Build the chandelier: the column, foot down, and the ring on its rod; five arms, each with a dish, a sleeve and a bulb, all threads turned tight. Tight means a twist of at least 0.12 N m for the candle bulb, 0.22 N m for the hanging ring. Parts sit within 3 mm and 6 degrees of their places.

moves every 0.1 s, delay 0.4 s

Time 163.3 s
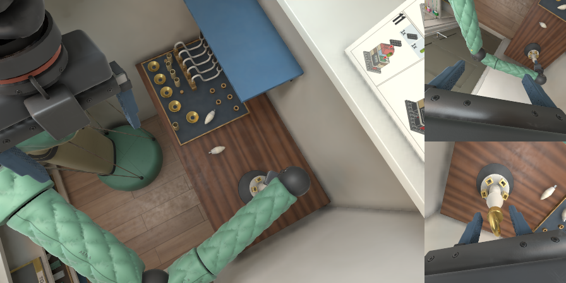C576 R562722261500600500408500539029e460674187 L462570264498596471577520561110e458554400

hold
R498498501500515499500
R498498501500530499500
R498498501500536500500
R498498501500535500500
R498498502500530500500
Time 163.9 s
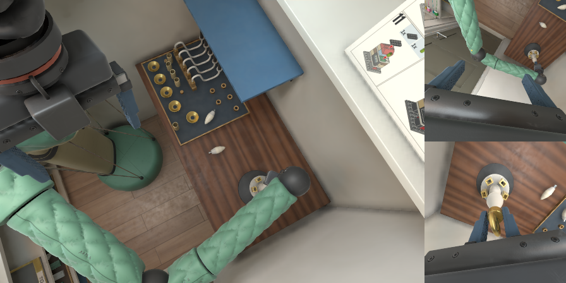C576 R562722261500600500415500553027e460675187 L463570264498596471577520561110e458554400

R498498501500523500500
R498498501500516500500
R498498502500509500500
R499498502500504500500
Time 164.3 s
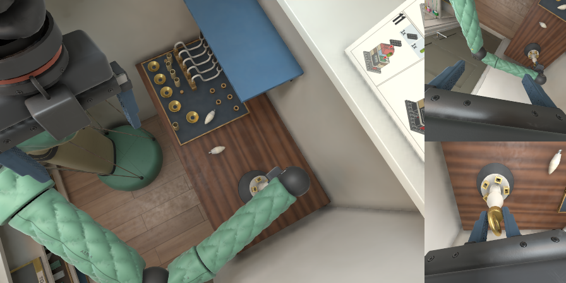C576 R563722261500600500445500583028e459678188 L463570264498596471577520561110e458554400

hold
hold
R499498502500500500525
hold
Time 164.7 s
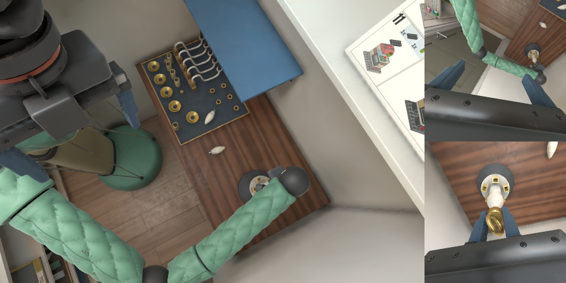C576 R562722261500600500459500591027e459679188 L462570264498596471577520561110e458554400

hold
hold
hold
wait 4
R498498500
